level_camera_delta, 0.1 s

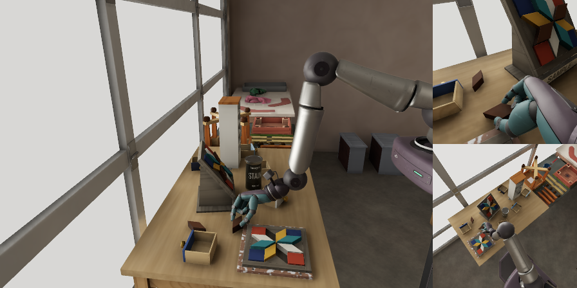R 49 602 865, -52 73 -45, -66 0 76, 16, tips 15 23 124, 15 66 126, 7 44 74, -10 40 65, -21 39 59. Base. Camera 628, -1 35 94, 100 4 0

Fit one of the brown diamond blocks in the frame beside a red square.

R501492499500499500484t500512497i501489496m500500498r500500498l501500498 B500500500
